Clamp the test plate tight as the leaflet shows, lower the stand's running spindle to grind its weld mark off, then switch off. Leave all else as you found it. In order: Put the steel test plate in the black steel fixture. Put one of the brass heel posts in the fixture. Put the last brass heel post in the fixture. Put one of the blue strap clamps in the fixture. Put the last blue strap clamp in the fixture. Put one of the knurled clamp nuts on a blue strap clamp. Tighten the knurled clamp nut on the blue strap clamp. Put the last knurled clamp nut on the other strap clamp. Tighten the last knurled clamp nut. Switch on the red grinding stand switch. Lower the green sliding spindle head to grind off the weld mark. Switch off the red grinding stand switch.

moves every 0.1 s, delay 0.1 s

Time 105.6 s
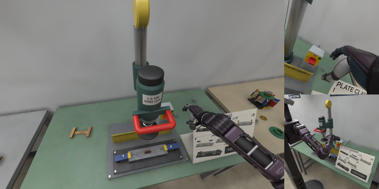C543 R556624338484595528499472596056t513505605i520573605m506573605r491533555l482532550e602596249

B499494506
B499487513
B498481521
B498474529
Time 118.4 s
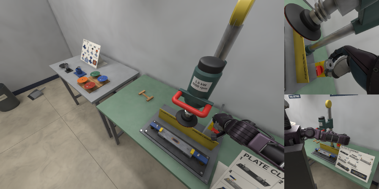C543 R590626324533594513503486599029t513519604i520561606m505561605r492534548l482534544e610580237

hold
hold
R497507497
R494517492500499500500
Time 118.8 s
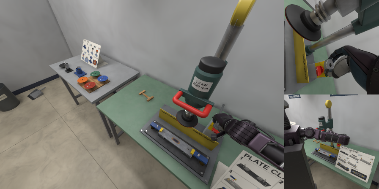C543 R591626324533594512503486599029t513519604i520561606m505561605r492534548l482534544e610580237

R490530486499497500500
R488541482498494499500
R487547480497493500500
R487548480496493500500
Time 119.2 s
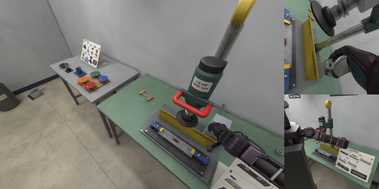C543 R587640318532594512497488599029t513519604i520561606m505561605r492534548l482534544e608587233

R487548482494494501500
R488548485493495501500e490517498
R491542490494496501500
R495534495495497500500
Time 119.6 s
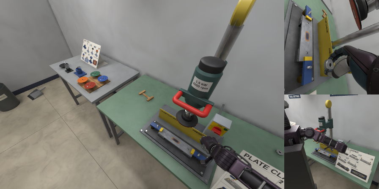C543 R582661311531595507489496599029t513519604i520561606m505561605r492534548l482534544e603596229

R497524498
R498516499
R499508499t500514497i499491498r499501499l500501499
R499503500
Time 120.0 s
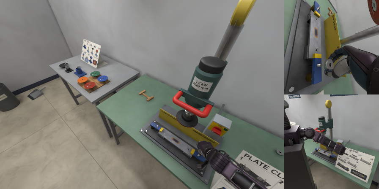C543 R582670310530595504487499599029t513519604i520561606m505561605r492534548l482534544e599601229

R499501500
hold
hold
hold
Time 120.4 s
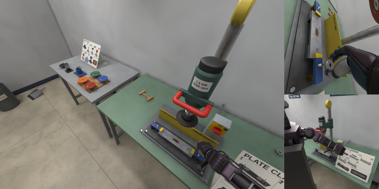C543 R582671310530595504487499599029t512519605i520560605m505561605r491535547l482535543e598602229

R498500500
R497502499
R496503498
R495503498
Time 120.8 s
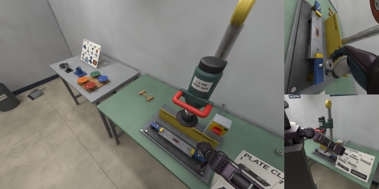C543 R581671309530595504487499599029t512519605i520560605m505561605r491535547l482535543e598602229

R495504498
R497503499t502515496i499492498r500501500
R498502500
R499503501
